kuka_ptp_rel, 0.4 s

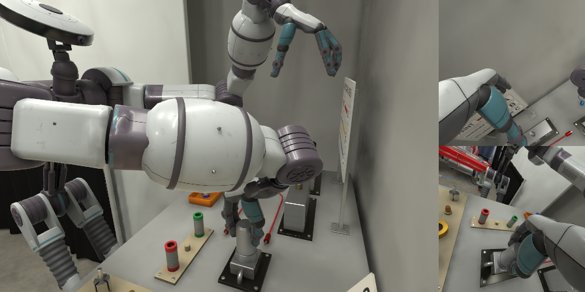R joints 119 20 -107 67 -45 90 68, 745 -33 968, 0 -1 -100, -89 46 0, 37, tips 13 28 152, 31 83 154, 7 89 155. L joints 108 32 -40 90 52 -109 35, 819 203 1333, 0 0 -100, -100 0 0, 119, tips 22 14 152, 30 -130 154, 6 -130 154. Torso joints 459. Base. Camera 940 -488 1334, -46 84 -29, 88 47 -4

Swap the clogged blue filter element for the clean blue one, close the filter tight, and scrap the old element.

R: PTP_REL {A1 0.08, A2 3.11, A3 0.20, A4 3.29, A5 1.56, A6 -7.68, A7 10.56}
R: GRIP(0.0)
R: SET_thumb({thumb_x 2.2, thumb_y -0.1, thumb_z -0.9})
L: PTP_REL {A1 -0.05, A2 0.01, A3 -0.01, A4 -0.19, A5 -0.01, A6 0.14, A7 -0.12}
SET_base({forward -0.1, left 0.0, turn_left -0.06})
